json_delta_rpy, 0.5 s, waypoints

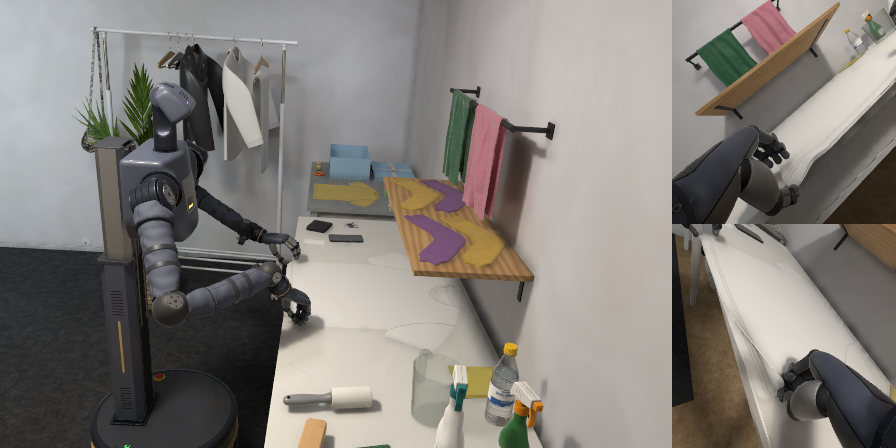R 479 -195 120, 1 0 -100, 76 64 1, 0, tips 16 51 120, 21 59 125, 4 48 121, -12 52 122, -28 53 109. L 434 263 122, 57 -13 -81, -78 23 -59, 38, tips 15 -21 124, 21 -73 125, 4 -74 125, -13 -74 122, -28 -76 109. Base. Camera 554 -1776 1042, 2 94 -35, 100 0 6

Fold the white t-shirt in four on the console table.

{"right": {"position": {"x": -0.7, "y": 0.0, "z": -3.5}, "rotation": {"roll": -0.2, "pitch": 0.3, "yaw": 0.1}, "thumb": {"thumb_x": 5.1, "thumb_y": 29.7, "thumb_z": -20.9}, "index": {"index_x": -1.3, "index_y": -26.7, "index_z": -12.2}, "middle": {"middle_x": 0.4, "middle_y": -2.5, "middle_z": -1.4}, "ring": {"ring_x": 0.0, "ring_y": -0.1, "ring_z": 0.0}, "little": {"little_x": 0.1, "little_y": 0.0, "little_z": 0.0}}, "left": {"position": {"x": -8.6, "y": -0.3, "z": -5.2}, "rotation": {"roll": -4.2, "pitch": -8.5, "yaw": 7.2}, "grip": 0.52, "thumb": {"thumb_x": 0.1, "thumb_y": 6.6, "thumb_z": 0.1}, "index": {"index_x": 0.0, "index_y": -5.8, "index_z": 0.0}, "middle": {"middle_x": 0.0, "middle_y": -5.5, "middle_z": 0.2}, "ring": {"ring_x": 0.0, "ring_y": -5.5, "ring_z": 0.0}, "little": {"little_x": 0.0, "little_y": -5.6, "little_z": 0.0}}, "base": {"forward": 0.1, "left": 0.0, "turn_left": 0.0}}
